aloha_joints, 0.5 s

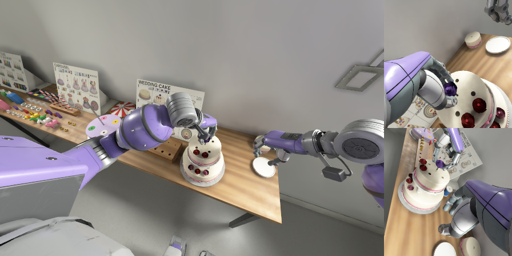R joints 49 55 -42 123 72 -69 -7, 386 -131 245, 0 1 -100, 50 86 0, 30, tips 15 24 125, 23 69 125, 6 70 125, -10 40 66. L joints 44 36 -42 126 34 -87 34, 412 82 226, -2 -1 -100, -91 40 2, 28, tips 15 -24 124, 24 -67 125, 6 -67 125, -10 -42 57. Torso joints 522. Base. Head 20 48. Camera 99 27 636, 63 23 -74, 34 -94 0
[0.770, 0.625, -0.727, 2.202, 0.599, -1.526, 0.585, 0.29, 0.015, -0.024, 0.124, 0.024, -0.067, 0.125, 0.006, -0.067, 0.125, -0.010, -0.042, 0.057, 0.853, 0.960, -0.725, 2.154, 1.255, -1.196, -0.121, 0.32, 0.015, 0.024, 0.125, 0.023, 0.069, 0.125, 0.006, 0.070, 0.125, -0.010, 0.040, 0.066, 0.522, 0.000, 0.000, 0.000, 0.351, 0.839]

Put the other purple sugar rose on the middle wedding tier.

[0.746, 0.630, -0.734, 2.186, 0.586, -1.493, 0.578, 0.14, 0.016, -0.036, 0.122, 0.023, -0.060, 0.124, 0.006, -0.062, 0.124, -0.010, -0.042, 0.057, 0.853, 0.960, -0.725, 2.154, 1.255, -1.196, -0.121, 0.31, 0.015, 0.024, 0.125, 0.023, 0.069, 0.125, 0.006, 0.070, 0.125, -0.010, 0.040, 0.066, 0.522, 0.000, 0.000, 0.000, 0.350, 0.839]
